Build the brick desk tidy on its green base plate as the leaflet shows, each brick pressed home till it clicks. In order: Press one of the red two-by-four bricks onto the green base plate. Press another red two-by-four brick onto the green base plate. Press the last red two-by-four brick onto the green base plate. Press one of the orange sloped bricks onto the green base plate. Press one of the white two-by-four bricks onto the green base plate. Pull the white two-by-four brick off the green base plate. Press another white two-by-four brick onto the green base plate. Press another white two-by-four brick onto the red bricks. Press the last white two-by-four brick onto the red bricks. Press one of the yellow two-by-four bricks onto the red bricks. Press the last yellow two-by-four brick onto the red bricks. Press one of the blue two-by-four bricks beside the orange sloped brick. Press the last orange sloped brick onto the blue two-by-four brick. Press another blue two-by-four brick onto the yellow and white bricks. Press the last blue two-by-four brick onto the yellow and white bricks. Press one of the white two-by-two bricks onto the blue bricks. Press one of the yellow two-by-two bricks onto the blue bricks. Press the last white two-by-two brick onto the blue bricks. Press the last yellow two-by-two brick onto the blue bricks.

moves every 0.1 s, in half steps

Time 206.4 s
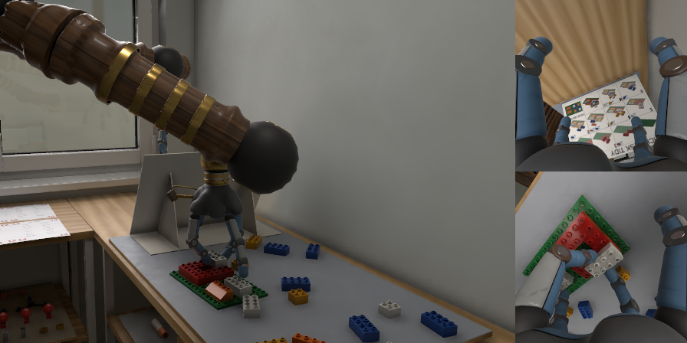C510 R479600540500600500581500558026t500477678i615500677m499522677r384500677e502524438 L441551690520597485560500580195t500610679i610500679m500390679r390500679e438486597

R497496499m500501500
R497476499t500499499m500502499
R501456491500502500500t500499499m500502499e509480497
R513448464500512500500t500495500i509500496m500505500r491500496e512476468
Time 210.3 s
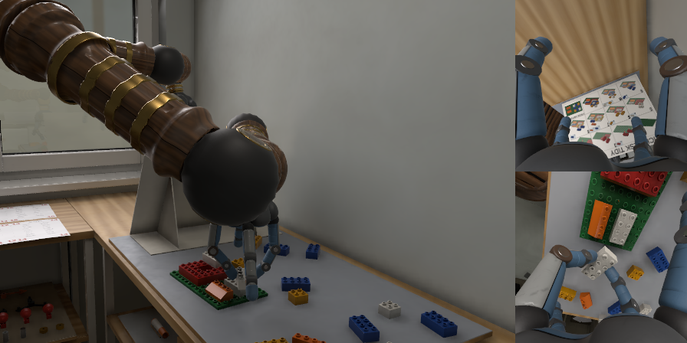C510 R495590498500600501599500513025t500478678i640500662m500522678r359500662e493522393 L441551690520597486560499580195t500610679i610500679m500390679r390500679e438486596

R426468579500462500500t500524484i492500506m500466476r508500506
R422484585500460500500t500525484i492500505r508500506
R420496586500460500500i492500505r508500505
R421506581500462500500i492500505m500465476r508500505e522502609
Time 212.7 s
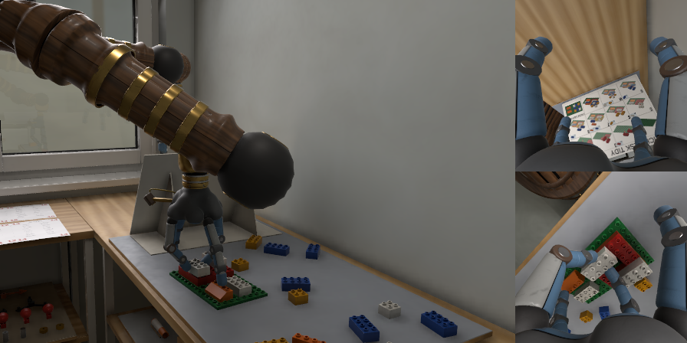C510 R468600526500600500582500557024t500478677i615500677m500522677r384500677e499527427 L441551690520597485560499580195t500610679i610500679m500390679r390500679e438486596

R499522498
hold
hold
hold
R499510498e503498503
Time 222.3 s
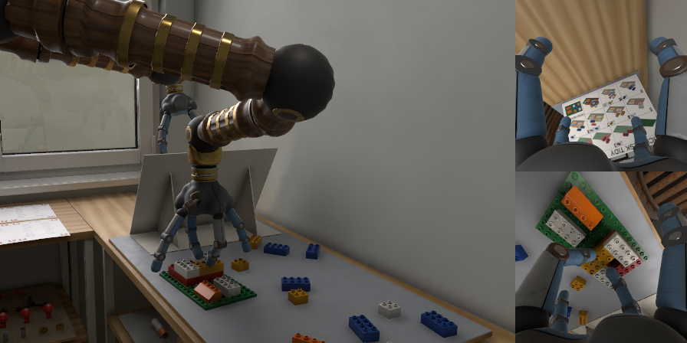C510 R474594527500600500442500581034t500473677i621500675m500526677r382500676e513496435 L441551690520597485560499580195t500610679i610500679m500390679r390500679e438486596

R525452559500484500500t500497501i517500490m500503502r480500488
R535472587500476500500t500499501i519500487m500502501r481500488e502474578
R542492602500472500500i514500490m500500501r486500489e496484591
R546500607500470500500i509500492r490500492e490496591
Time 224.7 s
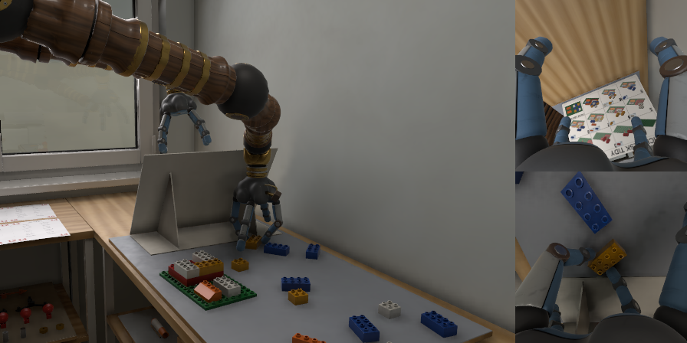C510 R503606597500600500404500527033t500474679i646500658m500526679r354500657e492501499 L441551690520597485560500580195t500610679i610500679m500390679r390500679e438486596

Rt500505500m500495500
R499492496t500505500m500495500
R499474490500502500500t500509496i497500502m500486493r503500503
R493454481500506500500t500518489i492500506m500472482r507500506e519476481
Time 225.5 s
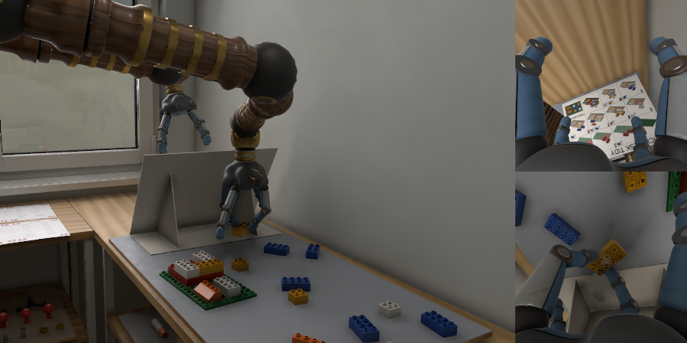C510 R494592580501600501412500547025t500477678i634500667m500522678r365500666e504492482 L441551690520597485560500580195t500610679i610500679m500390679r390500679e438486596

R426482399499532503500i492500505m500468478r508500505e531496425
R423490398498532501500t500522486i492500505r508500505e525498432
R423494398498532501500t500523485i493500504m500466477r508500505e519508434
R424496400497532503500t500524485i493500504m500465476r508500505e515514435
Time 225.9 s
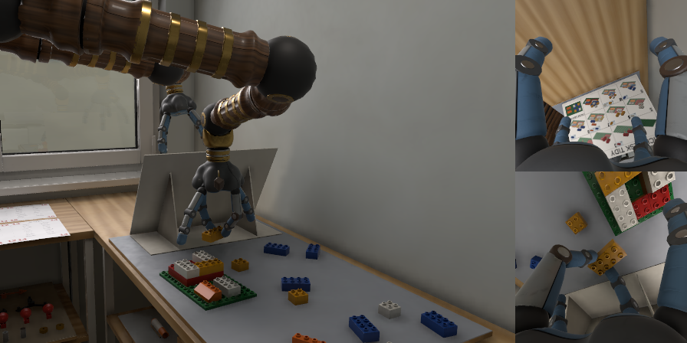C510 R477589558501600501426500567025t500478678i624500672m500522678r374500673e510491465 L441551690520597485560500580195t500610679i610500679m500390679r390500679e438486596

R422500400497532503500i493500504r508500504e511516441
R425504403499530503500i494500503m500465475r505500502e506520445
R438512422499524503500i494500503r503500501e502524457
R455520446497518503500r504500501
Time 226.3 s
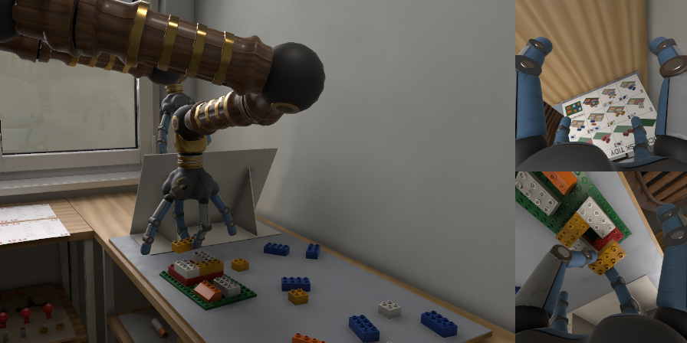C510 R463591540500600501442499581025t500478678i617500676m500522678r381500676e512494452 L441551690520597485560500580195t500610679i610500679m500390679r390500679e438486596

R475516471
R492506490498502501500
hold
hold
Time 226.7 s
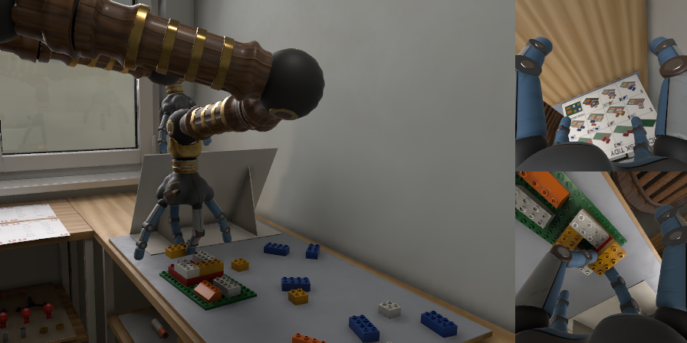C510 R461593538500600500444500583025t500478678i616500677m500522678r385500677e512497451 L441551690520597485560500580195t500610679i610500679m500390679r390500679e438486596

hold
hold
R499498496
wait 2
R502512499
R504524501
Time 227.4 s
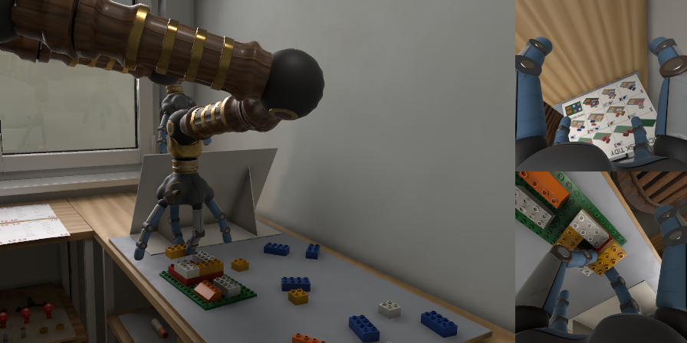C510 R461594538500600500443500583025t500478678i616500677m500522678r385500677e512497451 L441551690520597485560500580195t500610679i610500679m500390679r390500679e438486596

R504528499
R503524497
R505514496
R505504496
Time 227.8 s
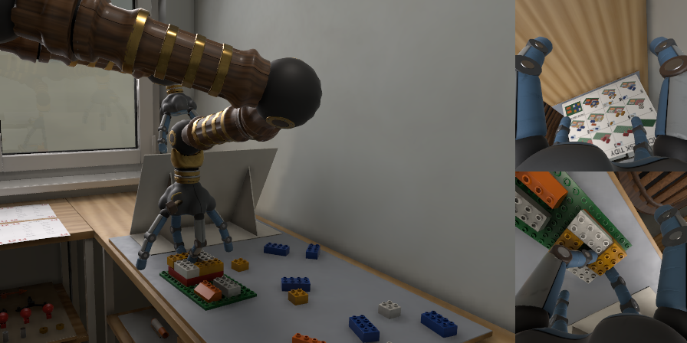C510 R462599538500600500443500582025t500478678i616500677m501522678r385500677e511500450 L441551690520597485560500580195t500610679i610500679m500390679r390500679e438486596

R502500499
R499500503
R497504499
R496508495
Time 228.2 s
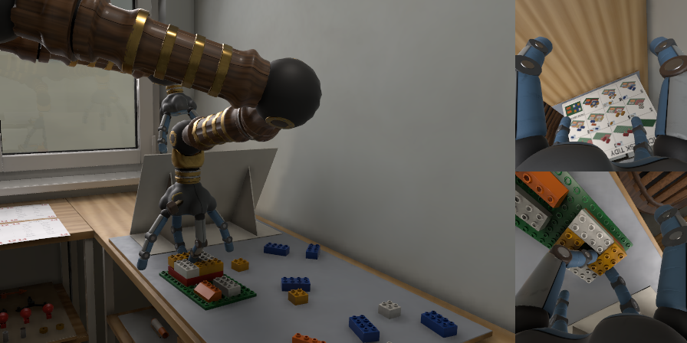C510 R462599538500600500444500583024t500478678i616500677m500522678r385500677e511500451 L441551690520597485560500580195t500610679i610500679m500390679r390500679e438486596

R498520494
R499530496
R499526496
R499522496
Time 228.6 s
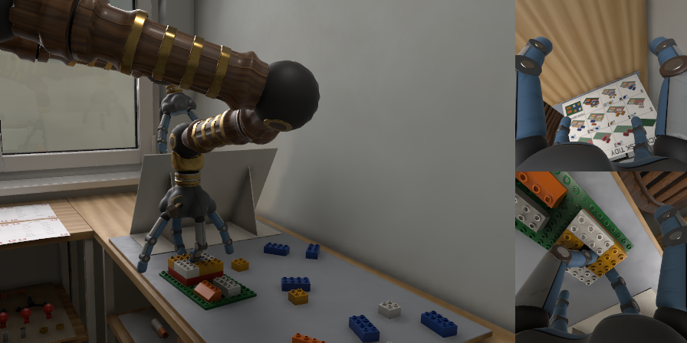C510 R462601538500600500443500582024t500478677i616500677m500522676r385500677e510501451 L441551690520597486560499580195t500610679i610500679m500390679r390500679e438486596

Re498506505
hold
hold
R498514494t500518490m500473484
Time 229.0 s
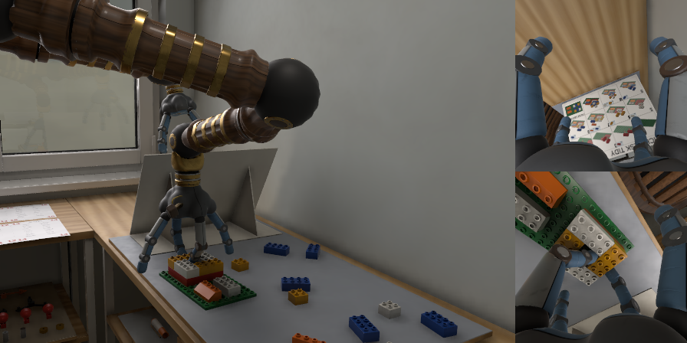C510 R462601538500600500443500582024t500478677i616500677m500522676r385500677e511500451 L441551690520597485560500580195t500610679i610500679m500390679r390500679e438486597

R498506494t500506497m500490496
R499502496t500499500m500499500
R499496496t500499500m500501500
R500476494t500499500
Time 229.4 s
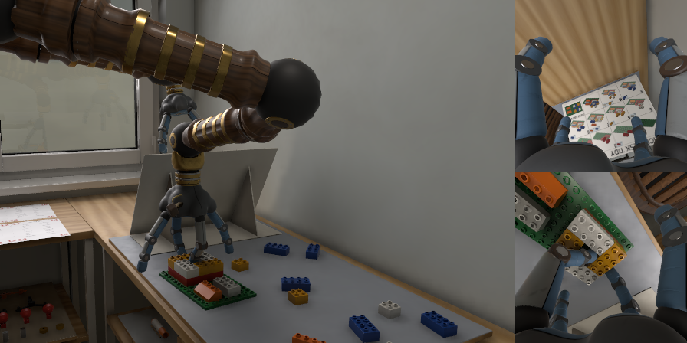C510 R462600538500600500443500582029t500476677i616500677m500524677r385500677e511500451 L441551690520597485560500580195t500610679i610500679m500390679r390500679e438486596

R505456490500502500500t500498499m500501499
R532448472500504500500t500496499i502500499m500503499r498500499
R565454449500508500500t500496501i513500494m500503501r487500494e515458429
R587474433500510500500t500491502i520500489m500509502r483500491e512464407
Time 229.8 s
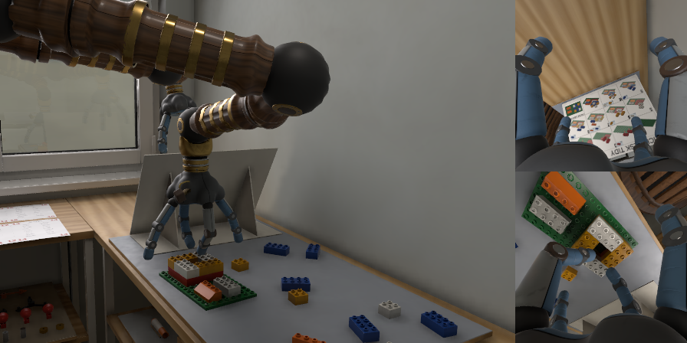C510 R470590532500600500446500584035t500473677i619500675m500527677r381500675e513493441 L441551690520597485560500580195t500610679i610500679m500390679r390500679e438486596

R597492425500512500500t500486502i519500488m500514502r480500488e504476397
R602500422500512500500t500484501i515500489m500517501r483500488e497478397
R600502422500512500500i511500491r488500491e493478403
R600502422500512500500i508500494r492500494e488482413
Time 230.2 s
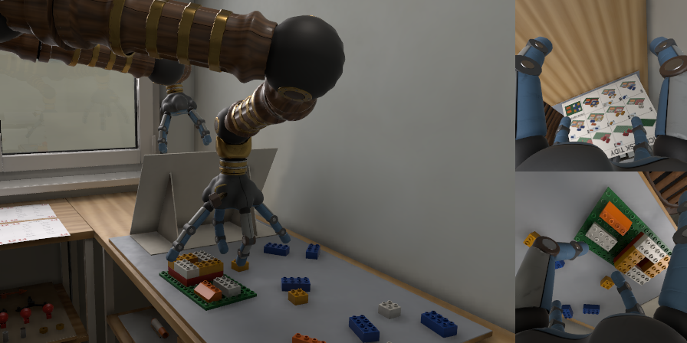C510 R492590516500600500454499589067t500456679i641500662m500543679r359500661e513488418 L441551690520597485560500580195t500610679i610500679m500390679r390500679e438486596

R600502422500512500500i505500496e485484422
R600502422499512498500r498500498e483486429
R599502425499514498500e483490440
R599502425500514500500i502500498r499500499e483490445
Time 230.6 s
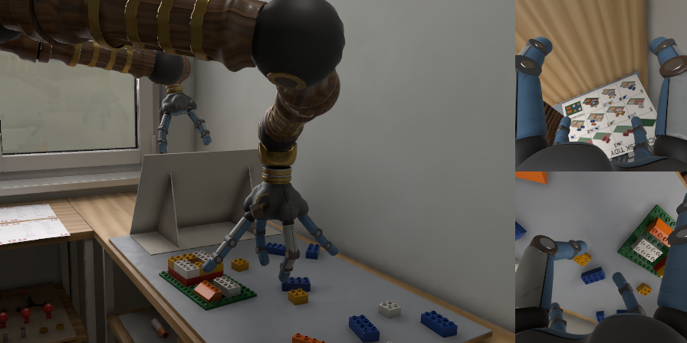C510 R514590499500600500463499593071t500455679i643500660m500545679r357500660e509484400 L441551690520597485560500580195t500610679i610500679m500390679r390500679e438486596

R600502424500512500500r495500496e483492453
R599506425499512498500i504500496r495500496e484498461
R599508425499512498500r498500498e487500471
R597514425499512498500e491506480
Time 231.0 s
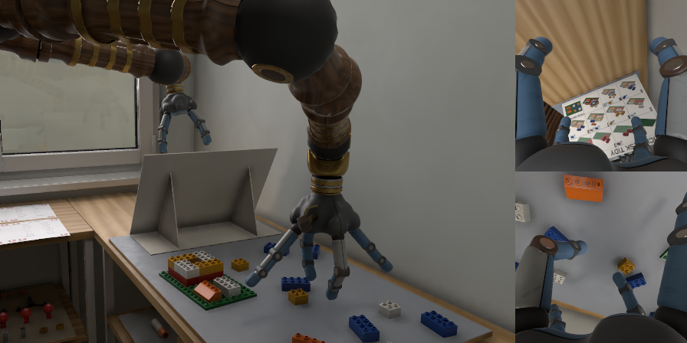C510 R537592482499600501472499596071t500455679i643500660m500545679r354500658e505482390 L441551690520597486560499580195t500610679i610500679m500390679r390500679e438486596

R590522430499512498500i504500496e491518486
R567530449499508498500r498500498e495524498
R540534469499504498500r497500497e498526507
R516522486e501518510
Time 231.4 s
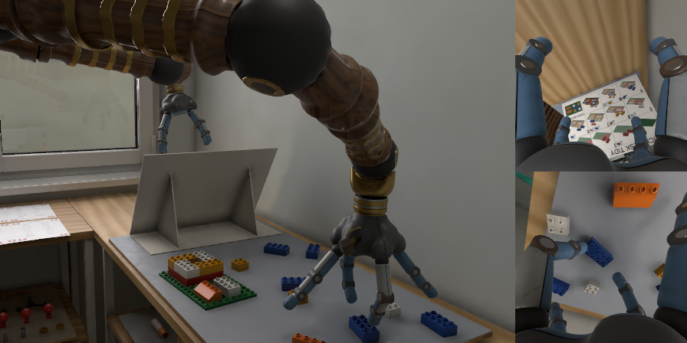C510 R553599470499600501478499597071t500455679i643500660m500545679r356500660e503486387 L441551690520597486560499580195t500610679i610500679m500390679r390500679e438486596

R501506497e503506509
hold
hold
hold
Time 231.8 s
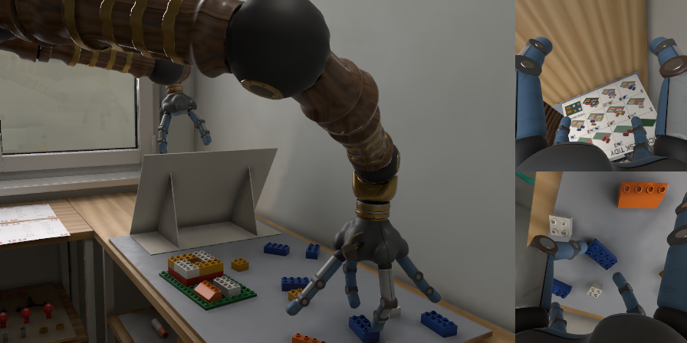C510 R553600469500600500478500597071t500455679i643500660m500545679r357500660e503487387 L441551690520597486560499580195t500610679i610500679m500390679r390500679e438486596

hold
R497498503
hold
hold
hold
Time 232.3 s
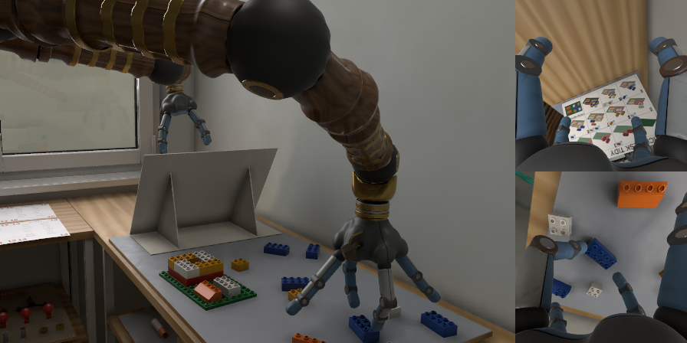C510 R553600470500600500478500597071t500455679i643500660m500545679r357500660e503487387 L441551690520597486560499580195t500610679i610500679m500390679r390500679e438486596

R497512497
R496528495
R497526497
R497514499t500503500i503500497m500498500r497500497
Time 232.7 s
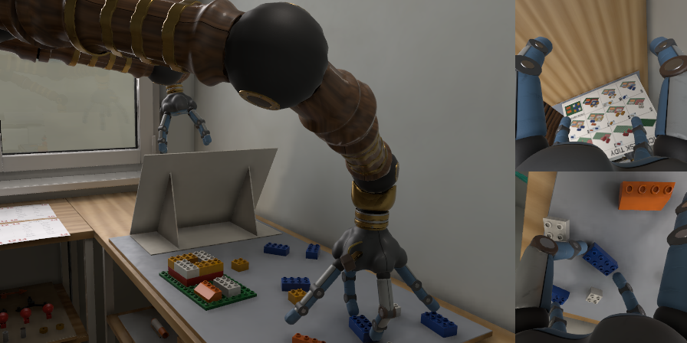C510 R553604469499600500478500597071t500455679i643500660m500545679r357500660e503490388 L441551690520597486560499580195t500610679i610500679m500390679r390500679e438486596

R496504501499502498500t500505500m500495500
R496498501t500505500
Rt500505500m500495500r497500497
R497490499t500504500m500495500
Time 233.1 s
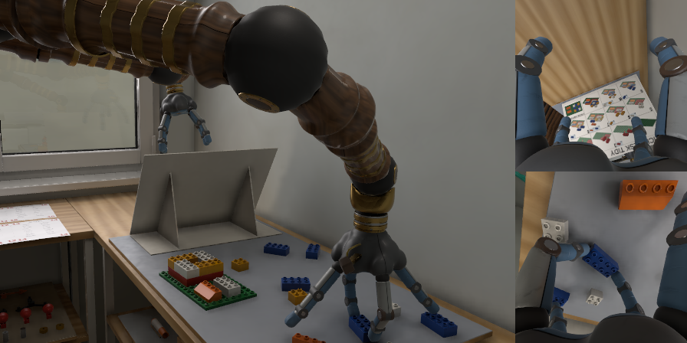C510 R553605469500600500479500598062t500460679i642500661m500541679r357500661e503490388 L441551690520597486560499580195t500610679i610500679m500390679r390500679e438486596

R496472501t500505498i503500497m500493497r497500497
R491452505500498500500t500514493i500500499m500478490r500500499e507470502
R470436517500494500500t500523488i496500503m500466482r504500503
R446428532500492500500t500524488i494500505m500466482r506500505
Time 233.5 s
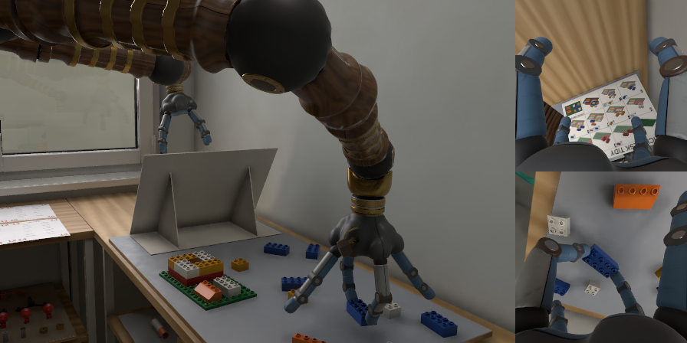C510 R550596471500600500476500597057t500462678i638500665m500539678r362500665e503484386 L441551690520597486560500580195t500610679i610500679m500390679r390500679e438486596

R422440549500488500500t500525488i495500504m500464481r505500504
R407460561500484500500t500525487i496500503m500463480r504500503e515478524
R400476565499484503500i496500502r504500502
R397484564499484503500i497500502r503500502
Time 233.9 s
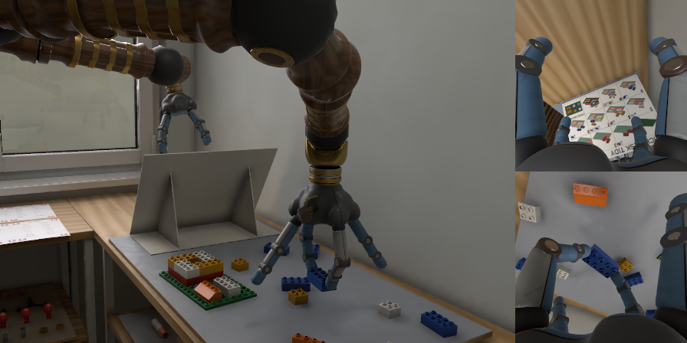C510 R531586483501600500467500594057t500463677i631500670m500539678r369500670e505478389 L441551690520597486560500580195t500610679i610500679m500390679r390500679e438486596

R396490566501482502500e519508546
R394496565501482502500t500525488i495500503r505500503e521508552
R394500565501482502500i496500502r504500502e522512562
R396502565500484500500e521520567
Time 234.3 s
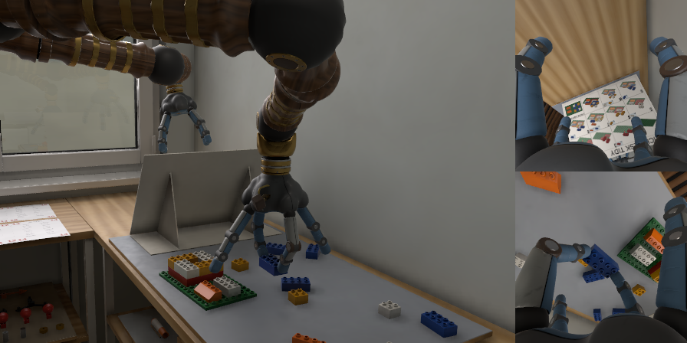C510 R508585498500600500454500589057t500463677i626500672m500539678r374500672e509479399 L441551690520597486560499580195t500610679i610500679m500390679r390500679e438486596

R400506565500484500500i496500502r504500502e520524576
R406514559501484502500i495500503r505500503e516530575
R430526542501488502500e509532562
R456534524501494502500i496500502r504500502
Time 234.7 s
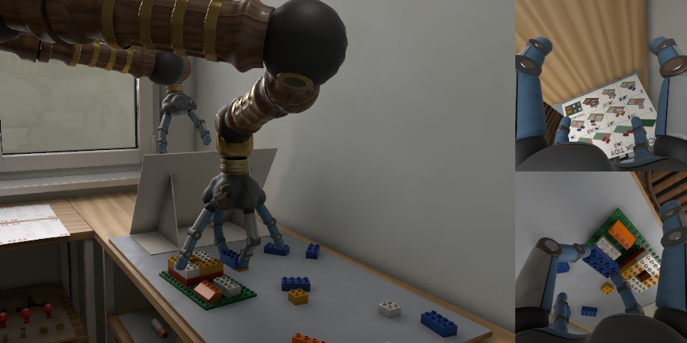C510 R489589510500600500445500583057t500463677i622500675m500539678r378500675e513485414 L441551690520597485560500580195t500610679i610500679m500390679r390500679e438486596

R481522511
hold
R499500498
R499500498500498500500i498500500r502500500
